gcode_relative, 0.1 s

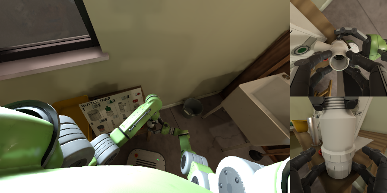R 367 16 829, 19 97 -14, 98 -19 0, 98, tips 19 -56 146, 18 58 146, -18 32 146, -18 -32 146. L 366 20 933, 0 0 -100, -25 -97 0, 29, tips 19 23 146, 18 -22 147, -18 -21 146, -18 21 146. Base. Camera 99 13 1671, 52 10 -85, 19 -98 0

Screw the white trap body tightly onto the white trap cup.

T1 G91 G1 X0.0 Y0.0 Z0.0 A0.0 B0.0 C0.0 S97.6
T2 G91 G1 X0.5 Y-0.2 Z0.5 A0.0 B0.0 C-11.2 S0.0
T2 M100 (thumb) 0.0 -14.1 -6.4
T2 M100 (index) 0.0 19.0 -10.3
T2 M100 (middle) 0.0 19.2 -10.1
T2 M100 (ring) 0.0 -19.7 -9.9
